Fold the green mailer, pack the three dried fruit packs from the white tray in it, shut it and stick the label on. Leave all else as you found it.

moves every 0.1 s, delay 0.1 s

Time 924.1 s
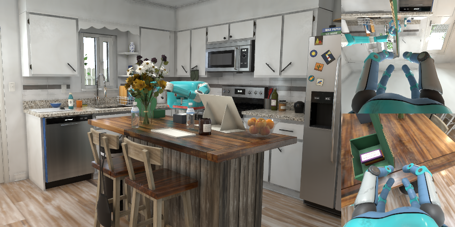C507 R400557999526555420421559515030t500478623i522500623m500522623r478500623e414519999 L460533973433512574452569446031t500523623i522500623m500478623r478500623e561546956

L492501512499500501500
L485503522
L483503523
L486502517
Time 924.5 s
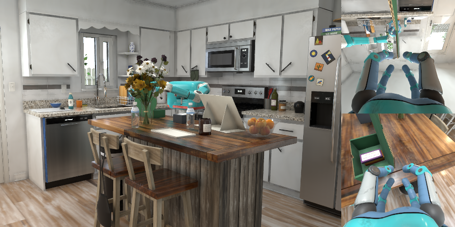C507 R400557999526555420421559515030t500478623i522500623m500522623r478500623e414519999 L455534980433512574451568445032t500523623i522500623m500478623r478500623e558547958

L490500512
L494499509
L497499505
L500499502
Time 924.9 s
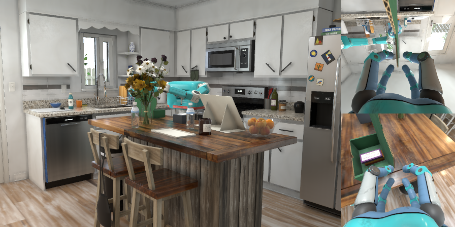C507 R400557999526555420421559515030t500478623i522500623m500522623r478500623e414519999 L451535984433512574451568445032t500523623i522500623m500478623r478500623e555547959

hold
hold
Lt500496500i496500500m500504500r503500500
Lt500495500i495500500r504500500
